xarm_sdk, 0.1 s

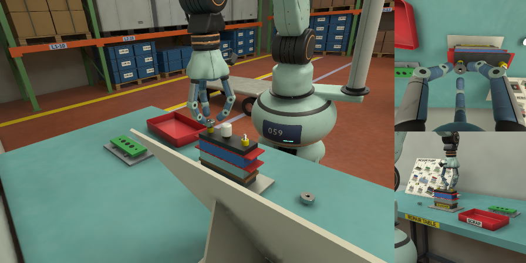R 450 -67 153, -1 0 -100, 67 74 -1, 32, tips 0 -24 146, 21 12 146, -20 12 146. Base. Camera 898 211 357, -74 -52 -42, -55 83 -7
arm.set_servo_cartesian([449.9, -67.0, 153.2, -179.6, -0.1, 137.9])
arm.set_gripper_position(188)
arm.move_thumb(0.0, -23.8, 146.5)
arm.move_index(21.0, 11.6, 146.4)
arm.move_middle(-20.3, 11.7, 146.2)
base.move(0.0, 0.0, 0.0)

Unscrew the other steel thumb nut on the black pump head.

arm.set_servo_cartesian([449.9, -67.2, 153.2, -179.6, 0.4, 108.4])
arm.set_gripper_position(193)
arm.move_thumb(0.0, -23.4, 146.4)
arm.move_index(20.4, 10.9, 146.5)
arm.move_middle(-20.4, 11.9, 146.3)
base.move(0.0, 0.1, 0.0)
